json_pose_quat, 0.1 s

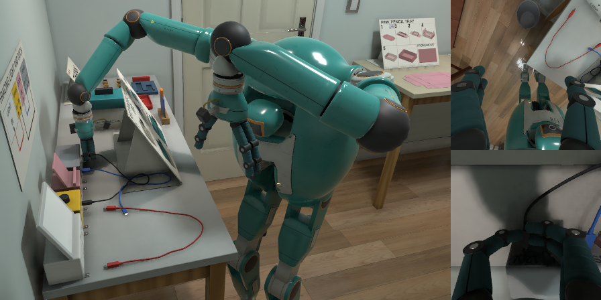R 370 -550 26, -1 1 -100, 48 88 0, 4, tips 0 -12 129, 12 7 129, -12 10 130. L 425 105 335, 0 0 -100, 0 -100 0, 126, tips 0 75 145, 12 -74 147, -12 -74 147. Base. Camera 963 552 757, -66 -55 -51, -66 75 4
{"right": {"position": [0.370, -0.550, 0.026], "rotation": [0.005, -0.247, -0.969, -0.002], "gripper": 0.004, "thumb": [0.000, -0.012, 0.129], "index": [0.012, 0.007, 0.129], "middle": [-0.012, 0.010, 0.130]}, "left": {"position": [0.425, 0.105, 0.335], "rotation": [0.001, 1.000, 0.000, 0.002], "gripper": 0.126, "thumb": [0.000, 0.075, 0.145], "index": [0.012, -0.074, 0.147], "middle": [-0.012, -0.074, 0.147]}, "base": [0.000, 0.000, 0.000]}

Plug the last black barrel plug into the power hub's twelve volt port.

{"right": {"position": [0.378, -0.554, 0.027], "rotation": [0.001, -0.247, -0.969, -0.003], "gripper": 0.000, "thumb": [0.000, 0.001, 0.120], "index": [0.012, -0.002, 0.124], "middle": [-0.012, -0.002, 0.124]}, "left": {"position": [0.427, 0.104, 0.334], "rotation": [0.001, 1.000, 0.000, 0.001]}}
